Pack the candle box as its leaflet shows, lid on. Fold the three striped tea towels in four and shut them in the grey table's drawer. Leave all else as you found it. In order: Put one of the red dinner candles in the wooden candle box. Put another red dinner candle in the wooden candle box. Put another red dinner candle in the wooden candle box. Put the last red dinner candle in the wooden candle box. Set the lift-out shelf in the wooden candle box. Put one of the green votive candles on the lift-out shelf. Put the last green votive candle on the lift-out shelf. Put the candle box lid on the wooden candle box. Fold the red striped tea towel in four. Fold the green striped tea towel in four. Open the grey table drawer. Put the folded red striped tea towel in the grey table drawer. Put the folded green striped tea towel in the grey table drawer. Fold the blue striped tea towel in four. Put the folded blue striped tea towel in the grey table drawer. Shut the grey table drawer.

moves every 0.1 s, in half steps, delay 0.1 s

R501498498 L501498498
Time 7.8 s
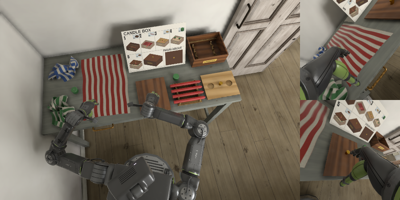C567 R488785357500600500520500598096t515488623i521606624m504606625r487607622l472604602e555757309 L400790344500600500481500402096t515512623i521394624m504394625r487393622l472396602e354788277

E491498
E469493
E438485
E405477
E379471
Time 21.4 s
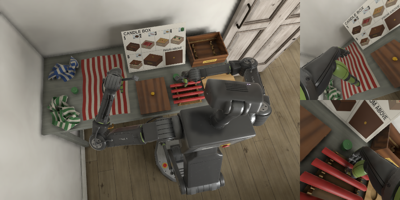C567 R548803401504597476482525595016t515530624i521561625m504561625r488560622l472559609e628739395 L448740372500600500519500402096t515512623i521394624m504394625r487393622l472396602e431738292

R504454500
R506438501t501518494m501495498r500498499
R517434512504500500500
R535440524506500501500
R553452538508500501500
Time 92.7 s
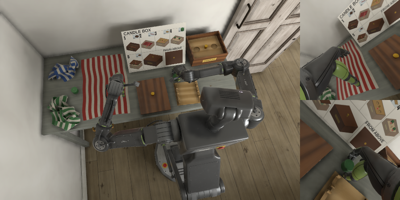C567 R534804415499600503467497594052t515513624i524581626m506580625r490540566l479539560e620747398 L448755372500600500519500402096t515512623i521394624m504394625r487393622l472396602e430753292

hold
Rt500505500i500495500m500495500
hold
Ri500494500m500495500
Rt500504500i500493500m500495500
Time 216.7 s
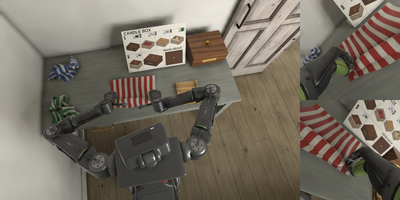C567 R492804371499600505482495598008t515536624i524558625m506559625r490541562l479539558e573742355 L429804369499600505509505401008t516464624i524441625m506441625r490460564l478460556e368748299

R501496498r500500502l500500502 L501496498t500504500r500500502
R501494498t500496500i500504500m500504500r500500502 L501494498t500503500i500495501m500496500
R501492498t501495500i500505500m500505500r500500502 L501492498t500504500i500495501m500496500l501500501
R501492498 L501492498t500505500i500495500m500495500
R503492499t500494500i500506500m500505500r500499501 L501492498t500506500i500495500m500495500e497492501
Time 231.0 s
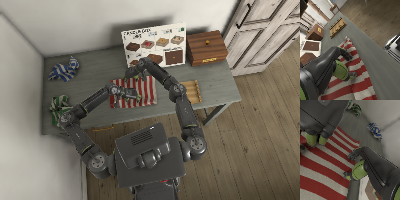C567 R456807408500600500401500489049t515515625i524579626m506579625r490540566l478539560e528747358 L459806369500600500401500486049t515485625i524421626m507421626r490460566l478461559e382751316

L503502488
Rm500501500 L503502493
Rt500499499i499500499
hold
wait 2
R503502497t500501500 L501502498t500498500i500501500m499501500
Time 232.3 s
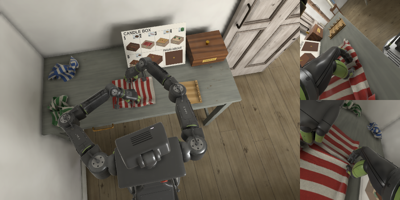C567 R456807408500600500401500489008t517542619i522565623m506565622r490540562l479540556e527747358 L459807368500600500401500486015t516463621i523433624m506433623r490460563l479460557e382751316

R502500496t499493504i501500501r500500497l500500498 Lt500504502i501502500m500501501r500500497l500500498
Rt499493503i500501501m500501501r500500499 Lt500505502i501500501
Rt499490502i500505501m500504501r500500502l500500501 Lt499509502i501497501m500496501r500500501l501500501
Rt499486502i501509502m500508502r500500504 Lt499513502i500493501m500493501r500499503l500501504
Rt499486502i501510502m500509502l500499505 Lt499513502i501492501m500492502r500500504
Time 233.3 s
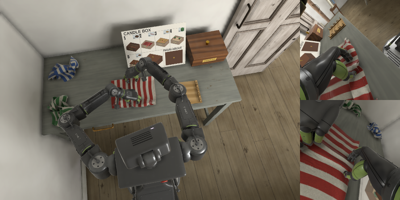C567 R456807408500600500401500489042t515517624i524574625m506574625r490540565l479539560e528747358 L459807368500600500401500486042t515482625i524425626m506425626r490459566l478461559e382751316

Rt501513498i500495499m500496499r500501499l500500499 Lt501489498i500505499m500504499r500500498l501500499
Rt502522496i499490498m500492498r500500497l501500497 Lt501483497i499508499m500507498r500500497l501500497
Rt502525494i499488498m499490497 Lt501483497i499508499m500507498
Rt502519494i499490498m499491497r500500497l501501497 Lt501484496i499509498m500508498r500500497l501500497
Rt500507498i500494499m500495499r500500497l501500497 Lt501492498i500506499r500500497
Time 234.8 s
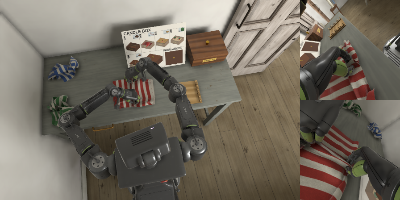C567 R456807408500600500401500489009t516538622i523562625m506562624r490540564l478540558e528747358 L459807368500600500401500486008t516462622i523439624m506438624r490457557l478459552e382751316

Rt501509497i500495498m500495498r500500497 Lt500497500i500502500m500502500r500500501l500500501
Rt500506498i499496499m500497499r500500497l501501498 Lt500494498i500504499m500503499r500500501
Rt501511496i499494498m500494498l500500498 Lt501487495i499508498m500507497
Rt501512495i499493498r500500497l500500498 Lt502484493i499509497m499508496r500500499l501500499
Rt501516493i499491497m500493497r500501497l500500498 Lt503482492i499510497m499509497
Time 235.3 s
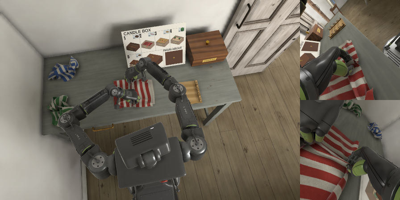C567 R456807408500600500401500489000t517544621i523559624m506557623r490541559l479540553e527747358 L459807368500600500401500486001t515458621i523442624m506442623r490457558l478459552e382751316

Rt501516493i499490497m500493497l500501498 Lt503482492i499509497
Rm500493497 Lm500508497r500499499
Rt501516492i498490496m499492497r499501499l500501499 Lt504481492i498509497m500508497
Rt501517492i498489496 Lm500509497
Rr499501499 Lt503480491i498510496
Rm500492497r500501499 Li499511496m499510496
hold
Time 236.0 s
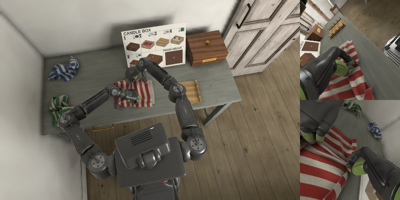C567 R456807408500600500401500489000t517545621i523559624m506556623r490543556l478542551e528747358 L459807368500600500401500486000t515458622i524444624m505444623r490457556l479459551e382751316

hold
Ri498488496m500492496 Lt504479491
hold
Rt501518492 Lm500510496
Li497512495
Rm499491496 Lt503479490m500511495
hold
Rt501519491i498487496
hold
R503500497 L502500496
R503496497i497487495m499490496 L503496497
R505488498e503488503 L505486498
R507474499t501520490 L507472499
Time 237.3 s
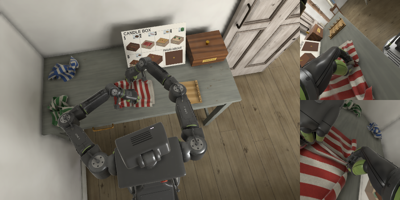C567 R456806408501600500401501489000t517545622i524558625m506555624r490543556l478542551e528746358 L459807368500600500401500486000t515457622i523443624m506444624r490457556l479459551e382750316

R509462499m499490495 L507462499
R509456499 L509458499
R509456499 L509458499
R507460499 L509460499
R505468498 L507468499
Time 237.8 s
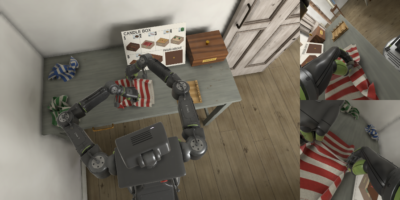C567 R458796408501600500401501489000t517545622i524558625m505554624r490543556l478542551e532741359 L461797368500600500401500486000t515457622i523443624m506444624r490457556l479459551e382746317

R505480498 L505478498
R503488497 L503488499
hold
hold
hold
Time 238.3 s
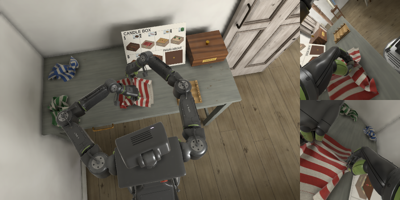C567 R458793409501600500401501489000t517545622i524558625m505554624r490543556l478542551e533739360 L462793368500600500401500486000t515457622i523443624m506444624r490457556l479459551e382745318

R503492497 L503494497
R503484497 L503486497
R505474498 L505474498e500480504
R507466499 L508464497e503476508
R509456499 L510456496
R511452500 L512452496
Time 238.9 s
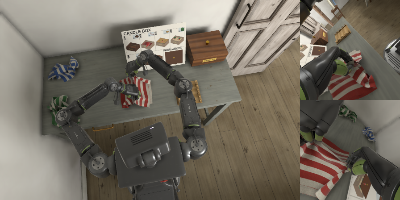C567 R459787409500600500401501489000t517545622i524558625m505554624r490543556l478542551e535736360 L463787368500600500401500486000t515457622i523443624m506444624r490457556l479459551e382740319

R513450501e504472502 L514450497
R513450499e504472502 L516450498
R513452499e502474501 L518452499
R515452500 L520454499
R515458500 L518458499
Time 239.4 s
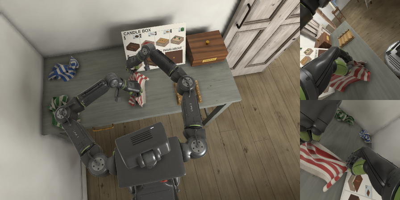C567 R462774409501600500401501489000t517545622i524558625m505554624r490543556l478542551e538728360 L467774368500600500401500486000t515457622i523443624m506444624r490457556l479459551e385734322

R512462498 L515462500
R509474499 L511474500
R506484500 L507484499
R503492497
hold
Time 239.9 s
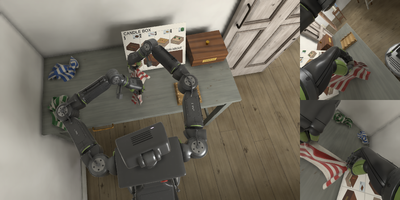C567 R465767410500600500401500489000t517545622i524558625m505554624r490543556l478542551e538726360 L470767368500600500401500486000t515457622i523443624m506444624r490457556l479459551e387731323

hold
hold
hold
hold
hold
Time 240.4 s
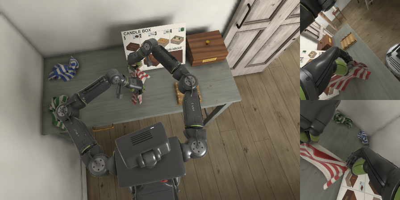C567 R465767410500600500401500489000t517545622i524558625m505554624r490543556l478542551e539726360 L470767368500600500401500486000t515457622i523443624m506444624r490457556l479459551e387732323

hold
hold
hold
hold
hold
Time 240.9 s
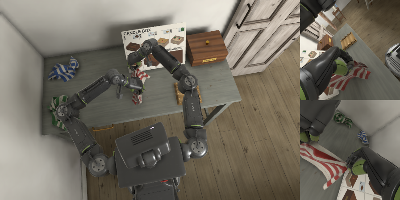C567 R465767410500600500401501489000t517545622i524558625m505554624r490543556l478542551e539726360 L470767368500600500401500486000t515457622i523443624m506444624r490457556l479459551e387732323

hold
hold
hold
hold
hold
hold
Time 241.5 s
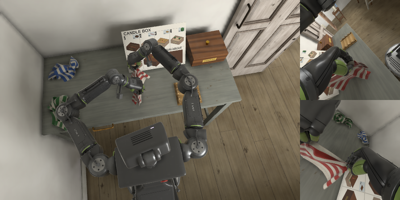C567 R465767410500600500401501489000t517545622i524558625m505554624r490543556l478542551e539726360 L470767368500600500401500486000t515457622i523443624m506444624r490457556l479459551e387732323

hold
R503500497 L505500498
R507504499 L510504497
R515512500500498500500 L516512498
R522518498 L522518500
R529522499 L528522501500498500500
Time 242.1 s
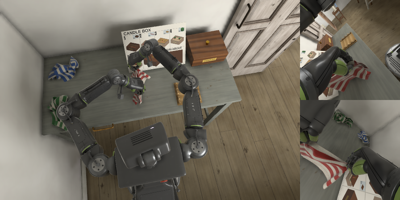C567 R467769410501600500401501488000t517545622i524558625m505554624r490543556l478542551e541727361 L472769368500600500401500486000t515457622i523443624m506444624r490457556l479459551e389733325

R530524501500498500500 L532524500
R530524500499498502500 L533524498500498500500
R530524500498498504500 L533524498e521506513
R532524500500498504500 L532526500501498503500e523504514
R530526500500498504500 L532524500500500504500e526506515
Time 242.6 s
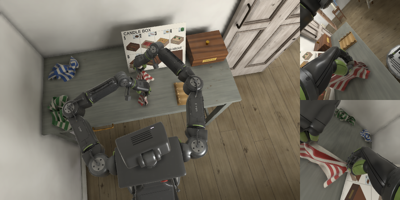C567 R475776411499600500401499486000t517545622i524558625m505554624r490543556l478542551e549732361 L481776369500600499401500485000t515457622i523443624m506444624r490457556l479459551e395735328

R531526498500498506500 L531526498e526508515
R533524498500500506500 L533522498501500503500
R533524498500500506500 L533524498
R530522500500498506500e521512496 L532522500501500503500
R530524500498498506500 L530526500498500504500
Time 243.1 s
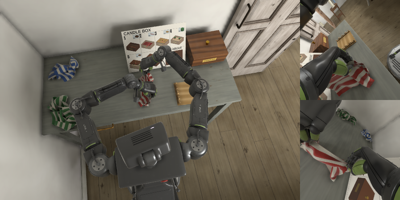C567 R483783411493600499401493485000t517545622i524558625m505554624r490543556l478542551e557737359 L490784369497600499401497485000t515457622i523443624m506444624r490457556l479459551e403737333

R530522500498500506500 L531524498
R531524498500500506500 L533524498501498503500
R531524498500498506500 L533524498501498503500
R531524498500498506500 L531524498501500503500
R531524498500498506500 L531524498500498504500
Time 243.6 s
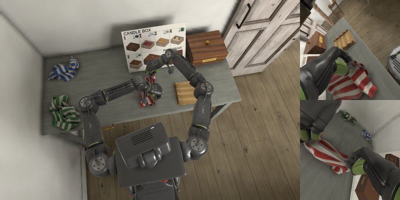C567 R492791411487599498402487484000t517545622i524558625m505554624r490543556l478542551e564743357 L499791370494600499402493484000t515457622i523443624m506444624r490457556l479459551e412740336

R529524497500498506500 L531522498
R530524500500500506500 L531522498499498502500
R530522500499500508500 L531524498499498502500
R531522498499498508500 L533524498500500504500
R531522498499498508500 L533522498500500504500
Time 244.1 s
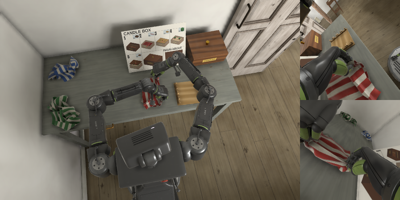C567 R501798412480598497403480483000t517545622i524558625m505554624r490543556l478542551e569749355 L508798370490599498402490482000t515457622i523443624m506444624r490457556l479459551e422743338

R531522498498498510500 L532520496500498504500e541502506
R529520497498500510500 L529518497500498504500
R523516497499500508500 L525514497500500504500e534512501
R517512496 L517512496e525524497
R508506497499500502500 L510506497e514520497
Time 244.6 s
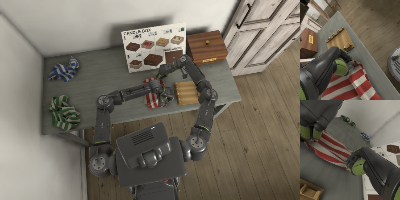C567 R509804411472596495406471483000t517545622i524558625m505554624r490543556l478542551e571753353 L516804370486599497403485482000t515457622i523443624m506444624r490457556l479459551e431746339

Le507510499
R499500497
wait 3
L499498497
L497498497
hold
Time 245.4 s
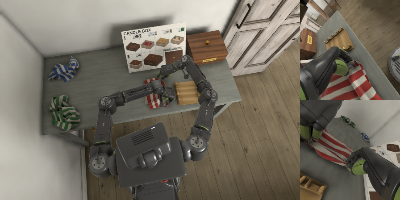C567 R509804411471596495406471483000t517545622i524558625m505554624r490543556l478542551e571753353 L517805370486599497403485482000t515457622i523443624m506444624r490457556l479459551e432747338

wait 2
Rt501517492i498488495m500492496r500500501 Lt503481491i498511496m499510495
Rt499507497i499493497m500497498r500499504l501499503 Lt502491497i499506498m500505498r500501502l500501501
Rt498492502i500501500m501505501r500498508l501498507 Lt501506501i500498500m500497500r500501505l501502506
Rt498487503i500504501m501507502r500499506l500498505 L499496497t500511502i501495501m501495501r500502506l501502508
R499496497t497482503i500507501m501511502 L499494497t500515502i501491501m500491501l500501506
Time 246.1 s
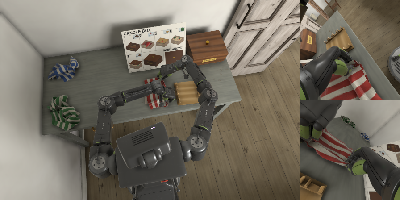C567 R509805412471596495406471483004t516540623i524559625m506558624r490541563l479540557e571753353 L517805370486599497403485482006t515462623i523441625m506441624r490458561l479461556e431747338

R497492497i500508500m500507501r500500502l500500502 L499492497m500493501r500500502l500500503
R497488497t500492500i499509500m500506500r500500502 L499490497t500507500i500494500m500494500r500500502
R499484497r500500502 L496486498t500503500m500497500r500500502
R499480497t500497500i500504500m500504500l500500501 L496482498t500503500i500497500m500497500
R499476497t500498500i501500500r500499501 L499478497m500498500r500501501
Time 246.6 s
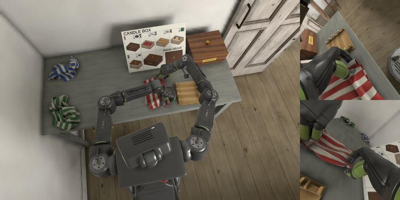C567 R509802412471596495406471483028t515526624i523570626m506568625r490541565l478540559e571752353 L517802370486599497403485482027t515474624i524432625m506432625r490459564l479461559e431745339

R499468497t500496500i501502500m500504500 L499468497t500504500i500496500m500496500r500501501
R499454497i500502500e507474505 L499454497
R499444497t500495500i500504500m500504500 L499444497t500505500i500495500m500495500r500500501
R499440497m500503500 L499440497
R497452497 L499454497
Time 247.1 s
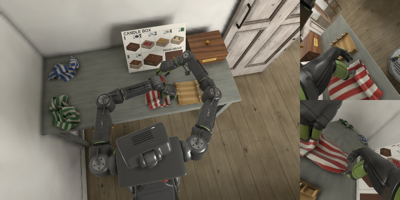C567 R509790412471596495406471483038t515520625i524573626m506573625r490540566l478540559e574746353 L517790370486599497403485482038t515480624i524426625m506426625r490460566l479461559e431739339

L499478497
R499494497
hold
hold
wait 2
R495498496
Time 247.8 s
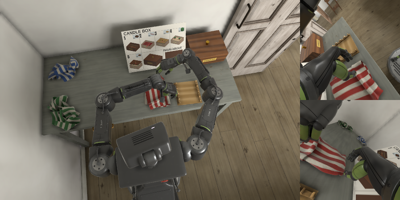C567 R509787412471596495406471483039t515519625i524574626m506574625r490540566l478540559e575745353 L517787370486599497403485482040t515480624i524426625m506426625r490460566l479461559e431738340

hold
hold
hold
B500501504
B502502515
B504504530
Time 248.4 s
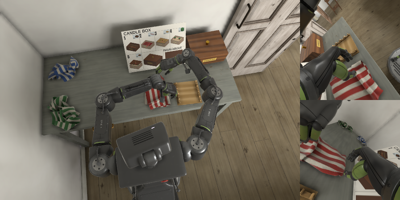C567 R507787412471596494406471482040t515519625i524574626m506574625r490540566l478540559e572745355 L516787370486599497403485481040t515480624i524426625m506426625r490460566l479461559e429738339

B505507545
B506509557
L495498497 B507509564
B507510568
B507510567
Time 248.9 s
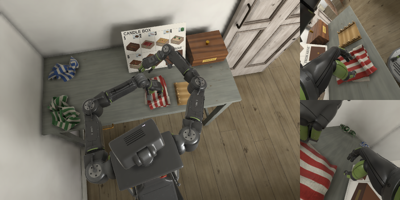C567 R471787414473596489412471464040t515519625i524574626m506574625r490540566l478540559e544745373 L488787375487599494409485462040t515480624i524426625m506426625r490460566l479461559e408738325

B507509563
B506508555
B504507544
B503505530
B502502514
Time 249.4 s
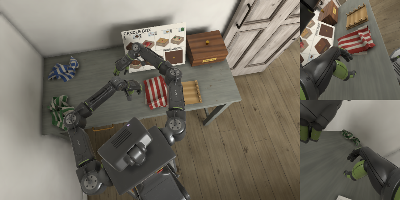C567 R435787408476596483421471446040t515519625i524574626m506574625r490540566l478540559e518745382 L459787374488599492419486444040t515480624i524426625m506426625r490460566l479461559e393738310

hold
hold
R499496493500502500500 L492494494500498500500 B500500500
R493494487501506499500 L476490489501494499500
R487492480502512496500 L455484484503486497500
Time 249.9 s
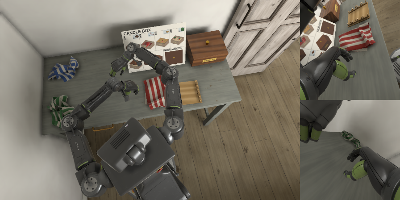C567 R433787407476596483421471446040t515519625i524574626m506574625r490540566l478540559e518745383 L457787373488599491420485442040t515480624i524426625m506426625r490460566l479461559e390738308

R485488475502516493500 L440478479504480496500t500501500i500499500m500499500
R484486471503520494500 L427472474504478496500
R483484467503522494500 L418470473504474496500t500502500m500499500
R483484467502524493500 L415468472504472496500e436486439
R481484468503524492500 L416468471507474496500i500499500m500499500e440482438
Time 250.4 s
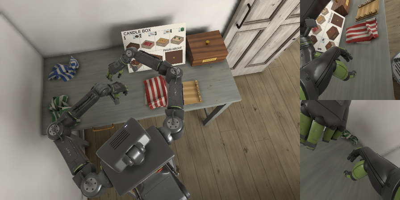C567 R429784401480597489411477460040t515519625i524574626m506574625r490540566l478540559e525742383 L438781367494600494434491426042t515482624i524425626m506425625r490460566l479461559e373735295

R480486467505524493500e508478503 L416470471506474495500
R483488464502524493500 L416472468503474494500m500499500
R481478468503524494500 L416466474506474497500
R483488467502522493500 L415478473503472497500
R482486465502522493500 L415482470503472497500
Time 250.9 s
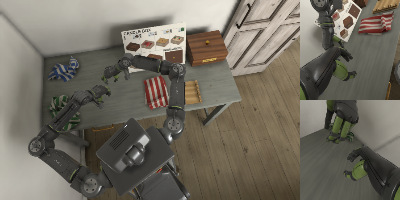C567 R424781392485599496403484481040t515519625i524574626m506574625r490540566l478540559e527735383 L415772360499600499455499411044t515482624i524424626m506424625r490460566l479461559e359732276

R479486465502524493500 L414490468501474499500
R472488463502524493500 L414498468500474500500
R466490460502524493500e460466501 L414500468499474501500
R458494457500524494500e450466499 L415502470499474501500
R451496458499524496500 L415502470500474500500
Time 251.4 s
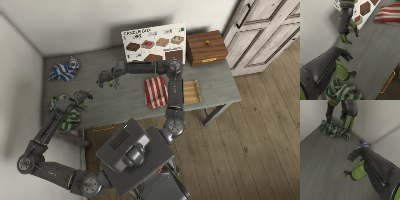C567 R416778383491600500400491503040t515519625i524574626m506574625r490540566l478540559e519725384 L390771352500600500479500402044t515482624i524424626m506423625r490460566l479461559e353732258

R448498455499524496500 L414502468500474500500
R447496454499524496500 L412500470500474500500
R447498454499524496500 L413502471499474501500e495496456
R447498457500524497500 L415502470499474501500e497494459
R447496457500524497500 L416500471501474501500e499498463
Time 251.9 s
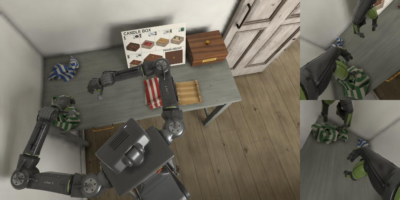C567 R401778371496600500403496526040t515519625i524574626m506574625r490540566l478540559e500722381 L366772343501600500504500400044t515482624i524424626m506423625r490460566l479461559e351733244

R448496455499524496500 L416500471501474501500e500502467
R454498459499522496500 L426500473499476501500e500498476
R462498467500518497500 L439500478499480501500
R474498478500512497500 L457498486500486500500
R486496488501508499500 L476498492501492501500
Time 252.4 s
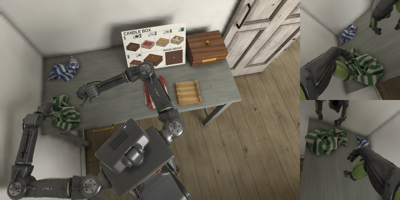C567 R388778360500600500410500544040t515519625i524574626m506574625r490540566l478540559e483720374 L345773336501600500526499403044t515482624i524424626m506423625r490460566l479461559e351733237

R496496493 L492498497
R503498497
hold
hold
hold
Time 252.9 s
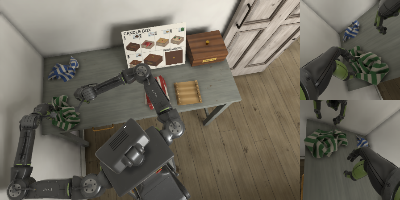C567 R386778359500600501412500547040t515519625i524574626m506574625r490540566l478540559e481720373 L342773335500600500528500404044t515482624i524424626m506423625r490460566l479461559e351733236

hold
R503498500
R504498502 L506496500
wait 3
L503500500497502500500
L501502501493504498500i500501500m500501500
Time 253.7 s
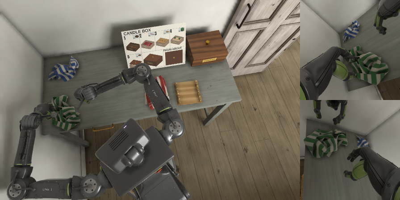C567 R387778359500600501411500547040t515519625i524574626m506574625r490540566l478540559e481720373 L343773336500600500528500404044t515482624i524424626m506423625r490460566l479461559e351733237

L501506504487508501500
L501512507482514501500t501499500
L501518510477516499500t501494500i499503500m500502500r500500499
L500520511476518500500t500497500i500502500m500503500r500501500
L501520510474518502500t500493499i500504499m500504499r500500499
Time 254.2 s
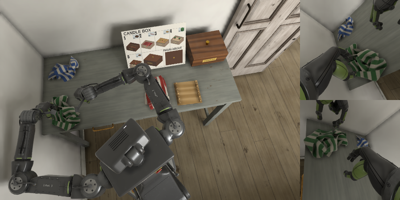C567 R387778359500600501411500547040t515519625i524574626m506574625r490540566l478540559e481720373 L342777337500599484517484403039t515480624i524426626m506425625r490460566l479461559e351732248

L500520508473518500500t500499500i500502500m500503500r500500501
L501520510475520499500t500495500i500503500m500502500r500499500
L501520510475520499500t500500501r500500501
L501520510473520500500t500495499i500503499m500502499r500500499
L501520510474518502500t500501500i500501500m500502500r500501500
